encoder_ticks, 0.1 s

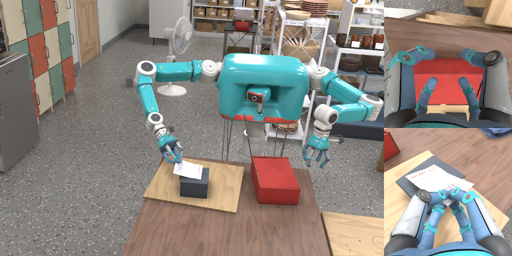R joints 57 86 -81 99 0 13 -143, 547 -363 126, 67 58 -47, 21 -75 -62, 0, tips 0 -7 122, 6 0 122, 0 7 122, -6 0 122. L joints 75 48 -60 93 -94 94 106, 499 195 149, 0 -4 -100, 66 75 -3, 55, tips 0 34 123, 34 0 123, 0 -34 123, -34 0 123. Torso joints 410. Base. Camera 1861 -228 940, -89 -6 -45, -8 100 4
2701,3030,1132,3179,2051,2198,426,0,0,-7,122,6,0,122,0,7,122,-6,0,122,2898,2599,1360,3101,979,3120,3259,55,0,34,123,34,0,123,0,-34,123,-34,0,123,410,0,0,2048

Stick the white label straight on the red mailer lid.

2761,3022,1098,3254,2031,2117,479,0,0,3,116,-10,0,112,0,-6,114,7,0,114,2898,2599,1360,3100,979,3120,3258,55,0,34,123,34,0,123,0,-35,123,-35,0,123,410,0,0,2048
